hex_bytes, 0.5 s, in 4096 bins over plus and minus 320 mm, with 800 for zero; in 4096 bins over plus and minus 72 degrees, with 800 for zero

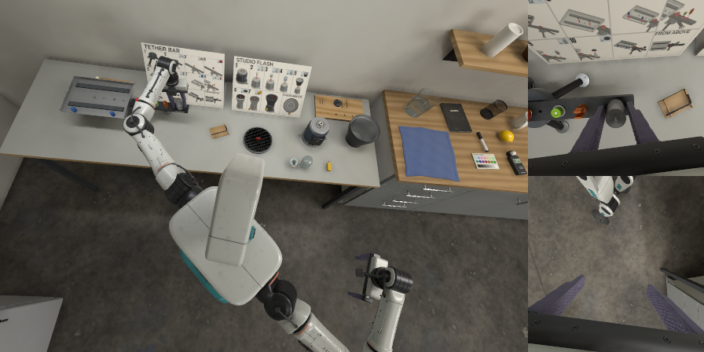R 484 963 -42, 0 100 0, 34 0 94, 128. L -311 1067 778, 0 100 -1, 100 0 3, 45. Base. Camera 1218, 12 93 35, 99 -12 0

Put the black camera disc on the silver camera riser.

8008008008008008000007ED8146917FD8027069D6800800800
